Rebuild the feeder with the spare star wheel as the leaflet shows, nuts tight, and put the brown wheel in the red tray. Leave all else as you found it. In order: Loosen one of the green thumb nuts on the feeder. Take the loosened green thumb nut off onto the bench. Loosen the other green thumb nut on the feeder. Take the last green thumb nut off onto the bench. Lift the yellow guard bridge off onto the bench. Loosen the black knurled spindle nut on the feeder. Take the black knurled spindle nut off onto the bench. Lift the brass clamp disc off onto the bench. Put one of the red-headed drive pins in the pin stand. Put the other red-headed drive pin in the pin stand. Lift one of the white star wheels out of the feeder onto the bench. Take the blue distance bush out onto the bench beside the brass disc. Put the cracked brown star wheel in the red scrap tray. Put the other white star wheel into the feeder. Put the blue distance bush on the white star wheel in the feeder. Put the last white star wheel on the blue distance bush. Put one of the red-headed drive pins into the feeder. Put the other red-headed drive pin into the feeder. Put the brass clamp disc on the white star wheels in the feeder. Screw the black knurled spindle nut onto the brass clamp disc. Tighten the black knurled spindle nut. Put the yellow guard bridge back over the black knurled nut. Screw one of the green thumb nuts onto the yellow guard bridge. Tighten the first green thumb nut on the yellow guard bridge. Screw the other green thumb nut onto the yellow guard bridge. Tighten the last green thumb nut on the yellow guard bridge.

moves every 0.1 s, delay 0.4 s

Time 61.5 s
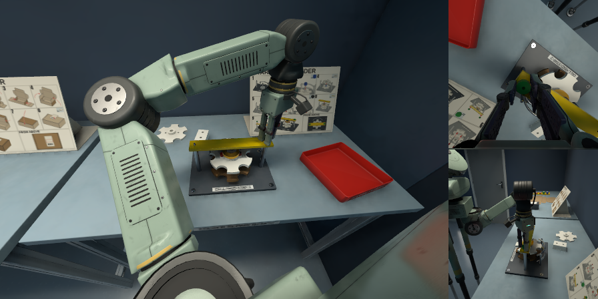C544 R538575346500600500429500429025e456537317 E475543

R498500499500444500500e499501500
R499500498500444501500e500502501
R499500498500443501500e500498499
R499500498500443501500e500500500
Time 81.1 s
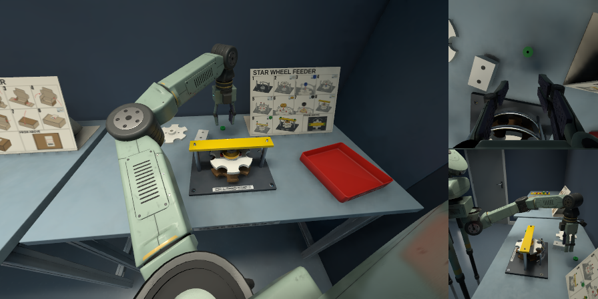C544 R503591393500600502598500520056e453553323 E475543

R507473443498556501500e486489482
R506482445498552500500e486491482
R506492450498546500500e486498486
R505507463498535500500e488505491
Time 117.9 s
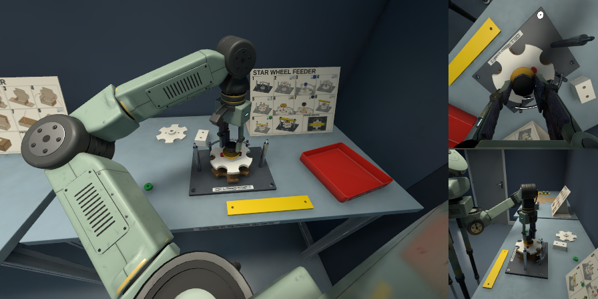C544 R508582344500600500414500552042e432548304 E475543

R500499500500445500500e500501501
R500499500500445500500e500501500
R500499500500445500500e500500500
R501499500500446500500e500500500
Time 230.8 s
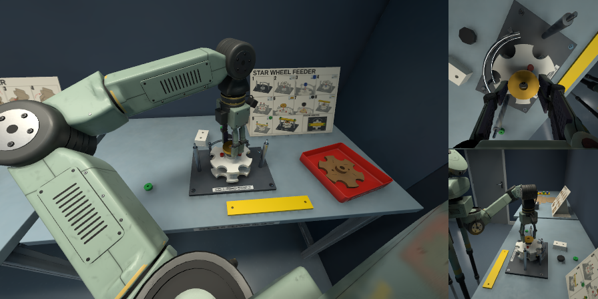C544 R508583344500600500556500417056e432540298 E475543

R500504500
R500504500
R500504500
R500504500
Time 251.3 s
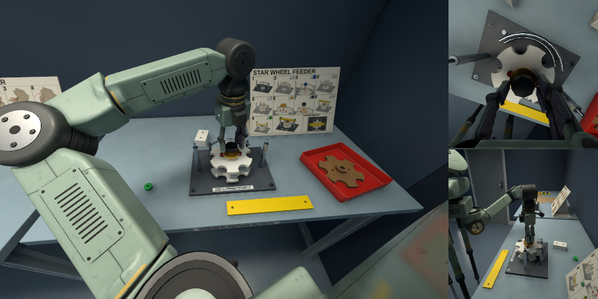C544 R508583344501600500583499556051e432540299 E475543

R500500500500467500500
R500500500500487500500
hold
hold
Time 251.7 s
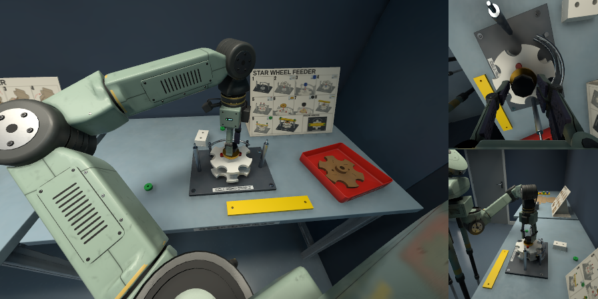C544 R508583344501600500514500599051e433539298 E475543

R499500500500523500460
R500500500500546500460e497524515
R500501500500555500460
R501501500500557500460
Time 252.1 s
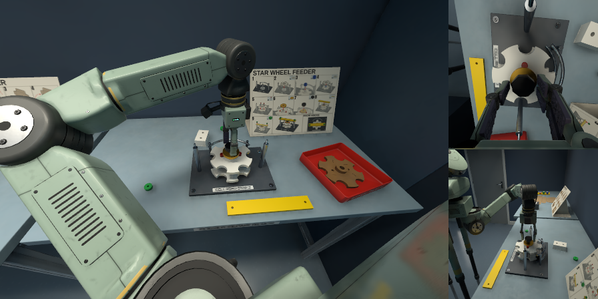C544 R508583344501600500485500599051e433537297 E475543

R500501500501556500490e500514509
R500501500501556500490e500507504
R500501500500555500490e500502501
R500501500500555500500e500501500
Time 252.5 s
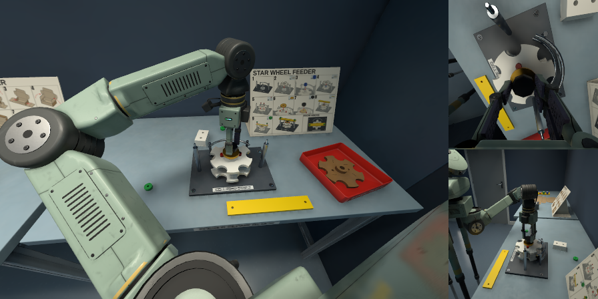C544 R508583344501600500537500593043e432545302 E475543

R500501500500556500500e499499499
R500501500500556499500e499499498
R500501500500557499500e499498498
R500501500500557500500e500502501
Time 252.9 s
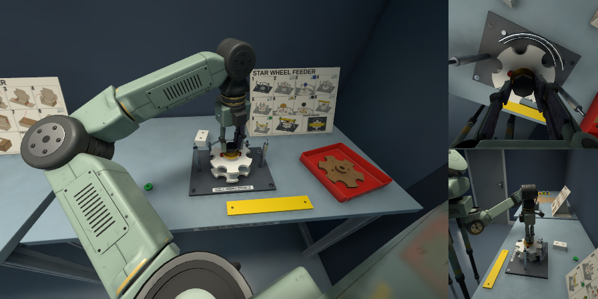C544 R508583344500600500593500537042e432549304 E475543

R500501500500557500500e499501500
R500501500500556499500e499503500
R500501500500556499500e500501500
R500501500500556500500e499501500
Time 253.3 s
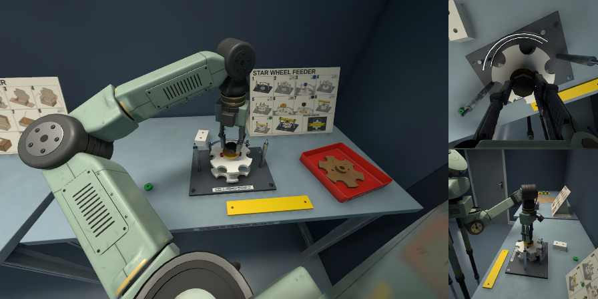C544 R508583344500600500591500458042e432548304 E475543

R500501500500557500500e499503501
R500501500500556500500e499501500
R500501500500555500500e499502500
R500501500500555500500e499501500
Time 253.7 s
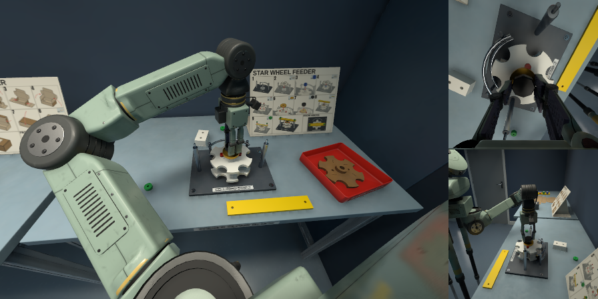C544 R508583344500600500530500405042e432549304 E475543

R500501500500556500500e499497497
R500501500500555500500e499499498
R500501500500556500500e499501499
R500501500500556500500e499500499
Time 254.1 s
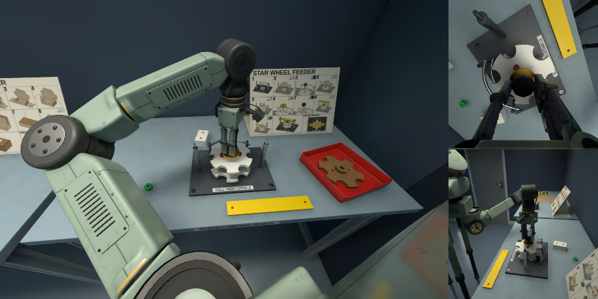C544 R508583344500600500451500413042e432549305 E475543

R500501500500555500500e499503501
R500501500500556500500e499501500
R500501500500557500500e499506503
R500501500500551499500
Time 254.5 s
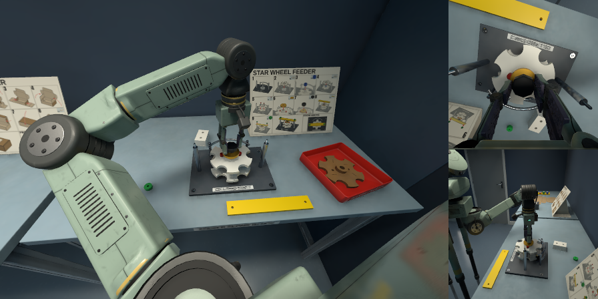C544 R508583344500600500403500477042e432548304 E475543

R500501500500533500500
R500501500500512500500
hold
hold
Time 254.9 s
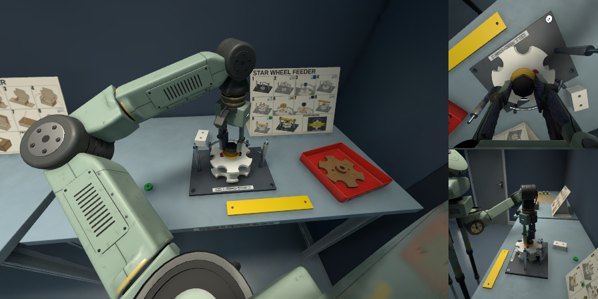C544 R508583344500600500417500555042e432550305 E475543

R500501500500477500510
R500501500500454500509
R500500500500444500500e498473483
R500500500500445499500
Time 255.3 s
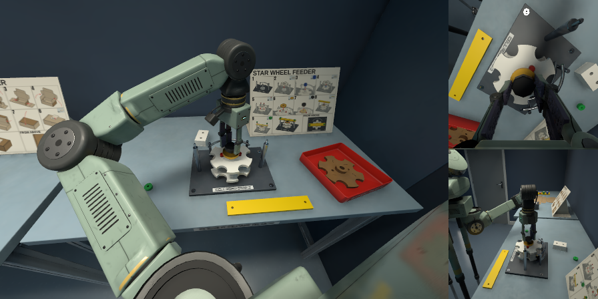C544 R508583344500600500437500577042e432553307 E475543

R499500500500443499500
R500500500500443500500e501488492
R500499500500444500500e500501501
R500499500500445500500e500501500
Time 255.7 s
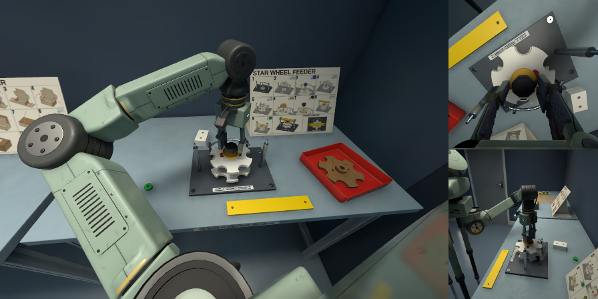C544 R508583344500600500407500536051e432547303 E475543

R500500500500444500500e500499499
R500500500500445500500e500503502
R500500500500444500500e500500500
R500501500500444500500e500499499
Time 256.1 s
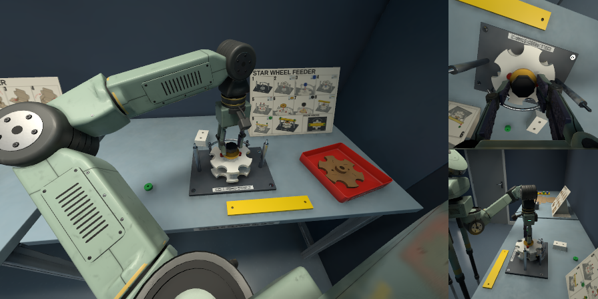C544 R508583344500600500411500455051e432541299 E475543

R500500500500445500500e499503501
R500500500500445499500e500500500
R500500501500443499500e500498499
R500500500500443500500e500498499
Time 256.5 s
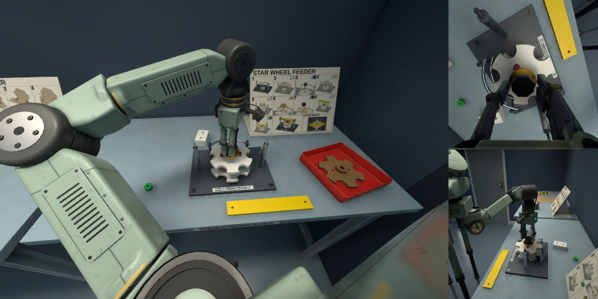C544 R508583344500600500472500404051e432541299 E475543

R500500500499445500500e501499500
R500500500499444500500e500500500
R500500500500443500500e500501501
R500500500500443500500e500501500
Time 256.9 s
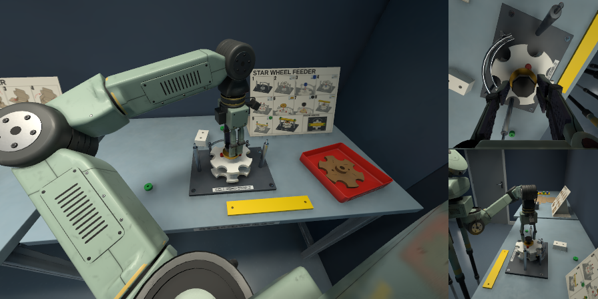C544 R508583344501600500551500414051e432540299 E475543

R500500500500444500500e500500500
R500500500500444500500e500500500
R500500500500444500500e500501501
R500500500499444500500e500501501
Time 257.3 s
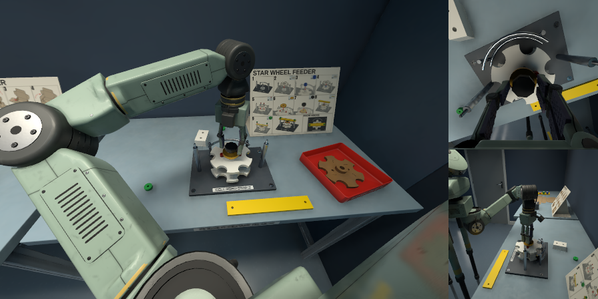C544 R508583344501600500598499478051e432540299 E475543

R500500500499445500500e501500501
R500500500499444500500e501495497
R500500500500445500500e501494496
R500499500500449500500e501494496
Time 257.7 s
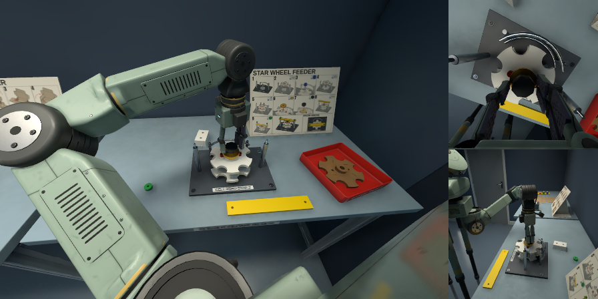C544 R508583344501600500582499557051e432541299 E475543

R500500500500466500500
hold
hold
hold
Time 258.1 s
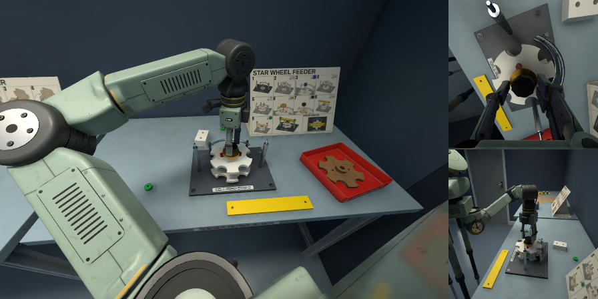C544 R508583344501600500515500599051e432539298 E475543

R500500500500523500460e498514509
R500500500500546500460
R500501500500556500460
R500501500500556500460
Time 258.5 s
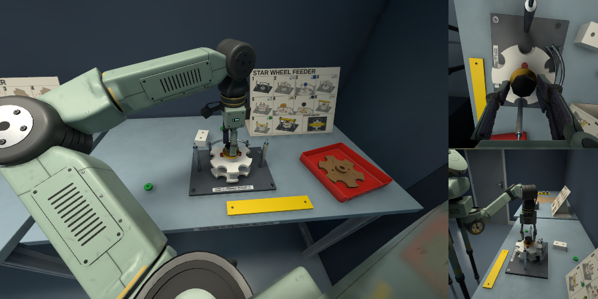C544 R508583344501600500485500599051e433537297 E475543

R500500500501556500490e500514509
R500500500501556500490e500508505
R500500500500556500490e500502501
R500500500500557500500e499500499
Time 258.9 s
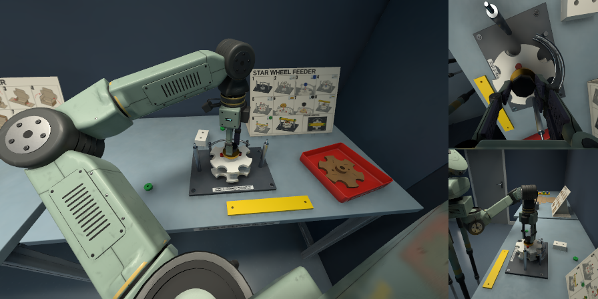C544 R508583344501600500537500593043e432545302 E475543

R500501500500556499500e499499498
R500501500500556499500e499498498
R500501500500555499500e499498498
R500501500500557499500e499503501
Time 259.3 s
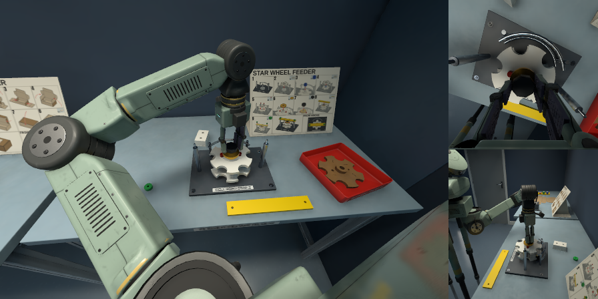C544 R508583344500600500593500537042e432549304 E475543

R500501500500555499500e499502500
R500501500500556499500e500503501
R500501500500556499500e499502500
R500501500500556499500e499501499
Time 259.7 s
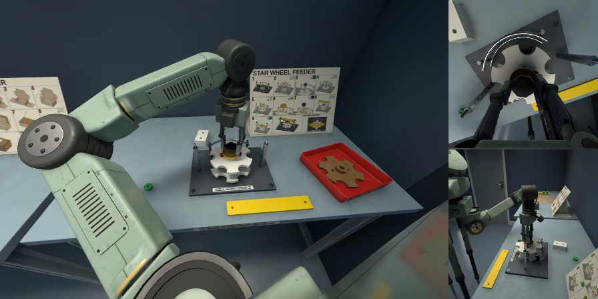C544 R508583344500600500590500457042e432548304 E475543

R500501500500556500500e499504501
R500501500500555500500e499502500
R500501500500556500500e499503501
R500501500500556500500e499501500
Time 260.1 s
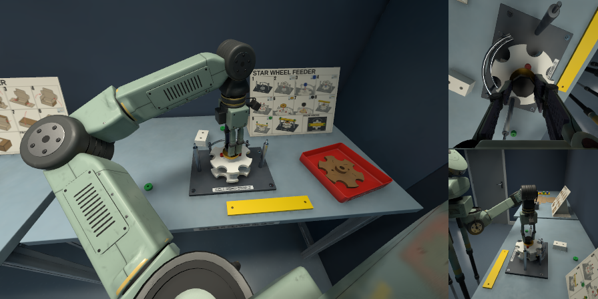C544 R508583344500600500530500405042e432549304 E475543

R500501500500557500500e499500499
R500501500500556500500e499498498
R500501500500556500500e499498498
R500501500500555500500e499498498
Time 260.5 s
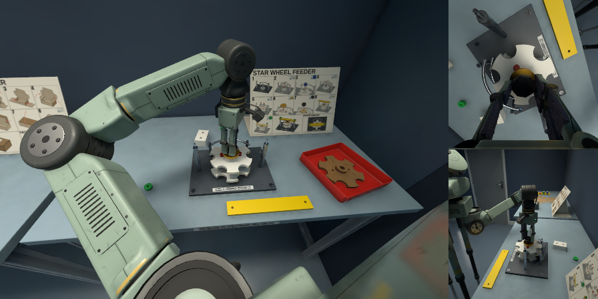C544 R508583344500600500452500412042e432549304 E475543

R500501500500556500500e499503501
R500501500500557500500e499501500
R500501500500555500500e500506503
R500501500500553500500
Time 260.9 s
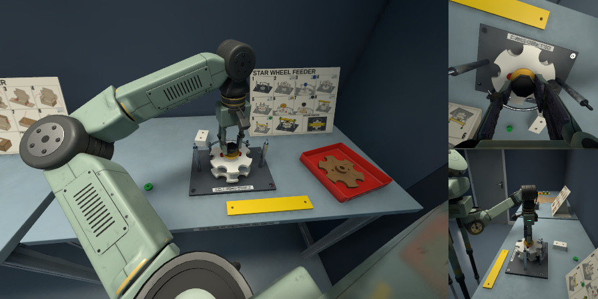C544 R508583344500600500403500477042e432549304 E475543

R500501500500534500500
R500501500500512499500
hold
R500501500500500500500
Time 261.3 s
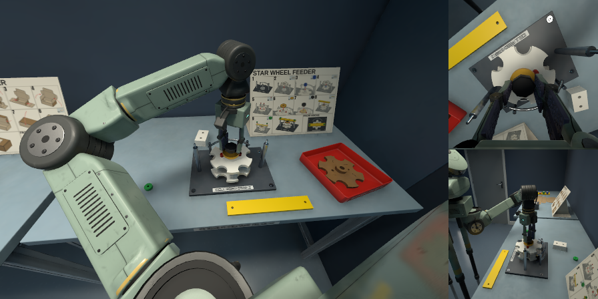C544 R508583344500600500416500555042e432550305 E475543

R500501500500496500510
R500501500500477500509
R500500500500456500500e498479487
R500499500500447500500
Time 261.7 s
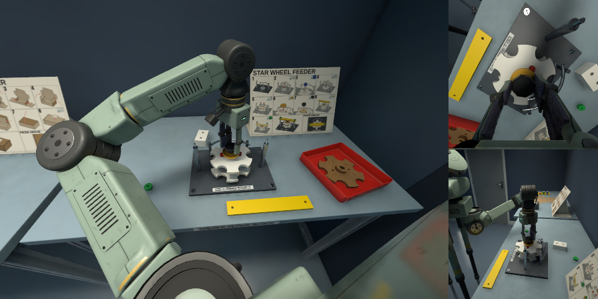C544 R508583344500600500436500577042e432553307 E475543

R500499500500444499500
R500500500500444499500
R500500500500444500500e501487492
R500500500500444500500e500501501
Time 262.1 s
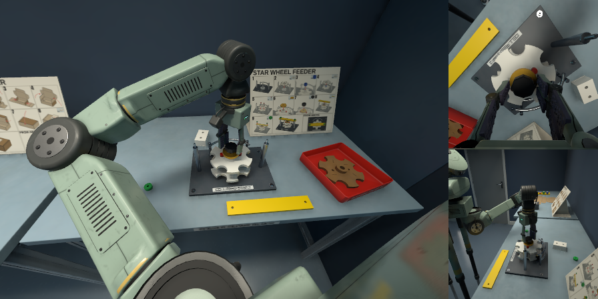C544 R508584344500600500416500554051e432549304 E475543

R500500500500445499500e499501500
R500500500500444500500e500499499
R500500500499443500500e500502502
R500500500500444500500e500500500
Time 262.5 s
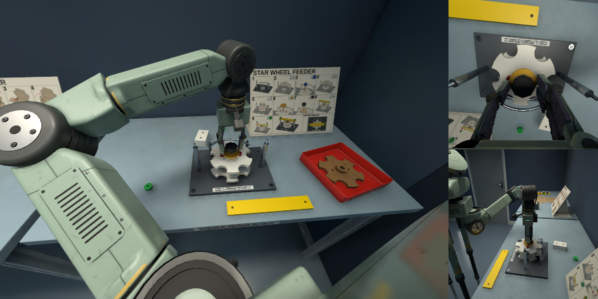C544 R508583344500600500403500474051e432540299 E475543

R500500500500445500500e500499499
R500500500500445500500e500503502
R500500500500444500500e500500500
R500500500500445500500e500498499
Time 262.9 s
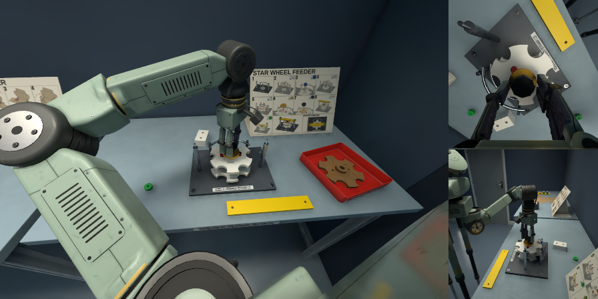C544 R508584344500600500453500412051e432541299 E475543

R500500500500444500500e500503502
R500500500500444500500e500501500
R500500500499443500500e500498499
R500500500500444500500e500498499
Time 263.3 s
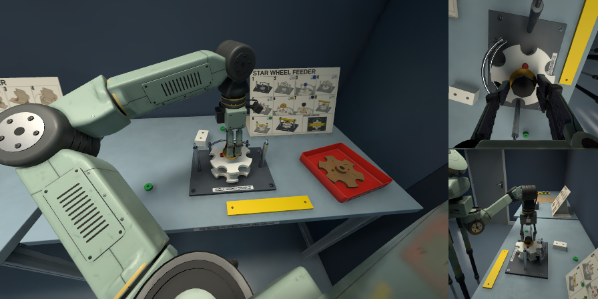C544 R508584344500600500532500405051e432541299 E475543

R500500500500444500500e500500500
R500500500500445500500e500501500
R500499500500445500500e500500500
R500500500500444500500e500500500
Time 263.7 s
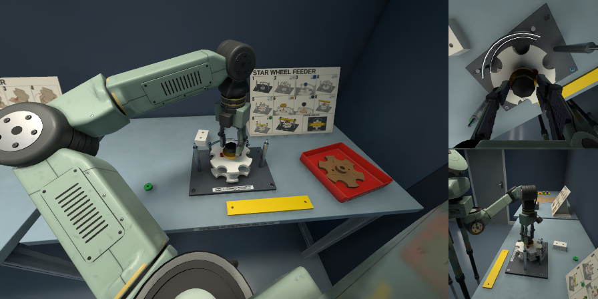C544 R508584344500600500591500459051e432541299 E475543

R500500500499444500500e500501501
R500500500499444500500e500501501
R500500500500444500500e500496497
R500500500500444500500e501489493
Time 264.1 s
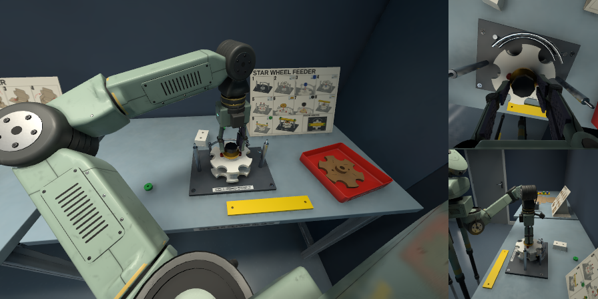C544 R508583344500600500592500539051e432541299 E475543

R500500500500447500500e501492495
R500500500500466500500
R500501500500487500500
R500500500
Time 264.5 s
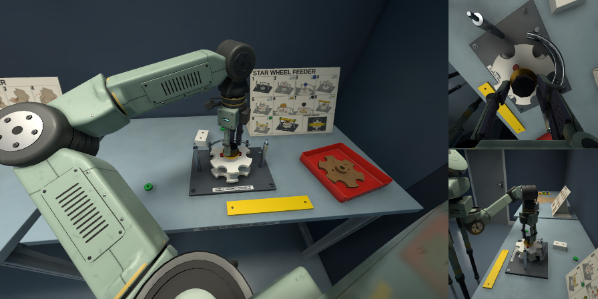C544 R508584344500600500535500594051e432540299 E475543

hold
R500500500500500500460
R500500500500500500460
R500500500500500500460
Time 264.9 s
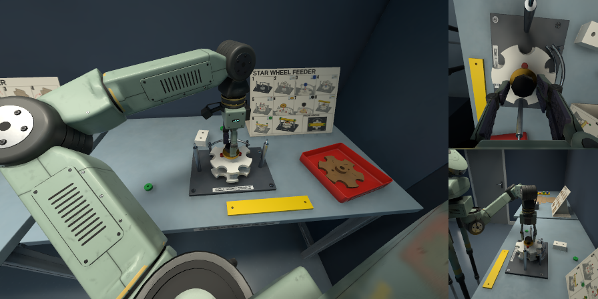C544 R508584344500600500485500599051e433537297 E475543

R500500500500500500460
R500500500500500500490
R500500500500500500490
R500500500500500500490
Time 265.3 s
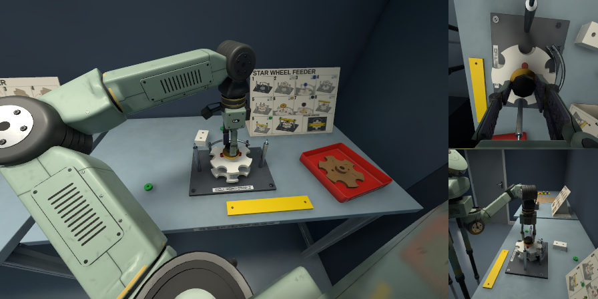C544 R508584344500600500484500599043e433537297 E475543

hold
R500500500500504500500
R500500500500523500500e498515509
R500500500500544500500
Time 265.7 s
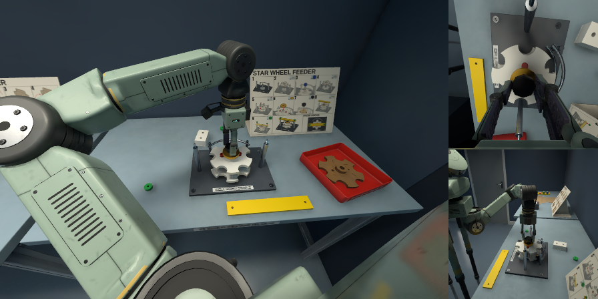C544 R508584344500600500484500599042e433537297 E475543

R500500500500553500500
R500500500500556500500
R500500500500556500500e499515509
R500500500500557500500e500508505
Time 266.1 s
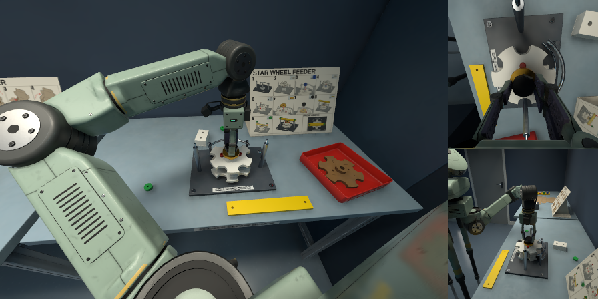C544 R508583344500600500507500600042e432540298 E475543

R500500500500555500500e500502501
R500500500500556500500e499500499
R500500500500557500500e500498499
R500500500500556500500e499498498
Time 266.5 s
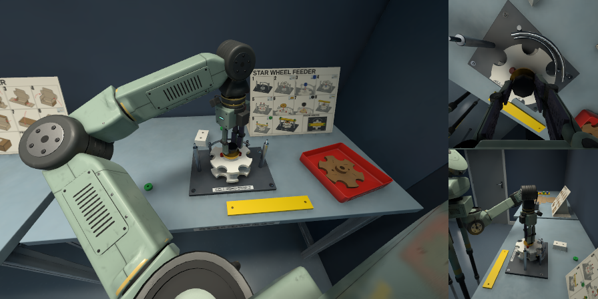C544 R508584344500600500577500563042e432549304 E475543

R500500500500555499500e499498498
R500500500500556499500e500502501
R500500500500557499500e499500499
R500500500500556499500e499502500
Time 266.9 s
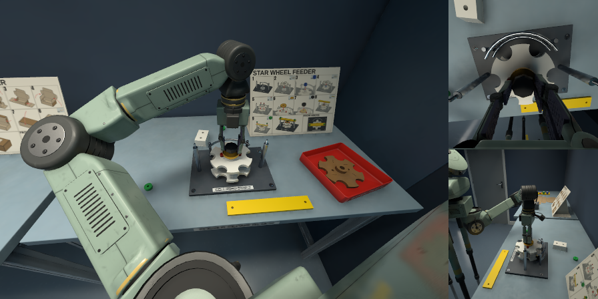C544 R508584344500600500599500486042e432549304 E475543

R500500500500556499500e499502500
R500499500500556499500e499502500
R500499500500557499500e500503501
R500499500500556499500e500500500
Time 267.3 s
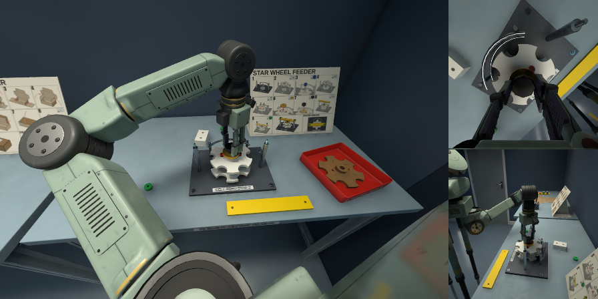C544 R508584344500600500557500418042e432549304 E475543

R500499500500557500500e500501501
R500500500500493500500e500501500
R500500500500471500490
R500500500500484500490
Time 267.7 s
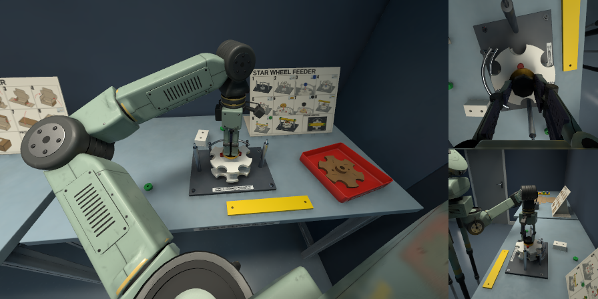C544 R508583344500600500479500402042e432549304 E475543

R500500500500499500490
hold
R500500500500501500500
R500500500500511500500e500501501
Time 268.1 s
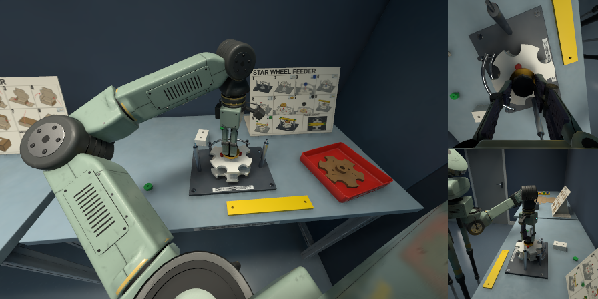C544 R508583344500600500475500403042e432549304 E475543

R500500500500522500500e500496498
R500500500500528500500
R500500500500528500500e500505503
R500500500500519500500
hold
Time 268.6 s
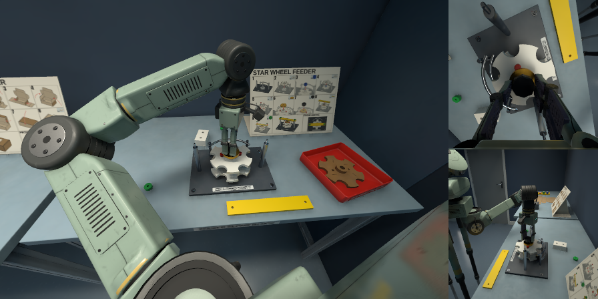C544 R508583344500600500466500406042e432549304 E475543

hold
R500500500500504500514
hold
hold
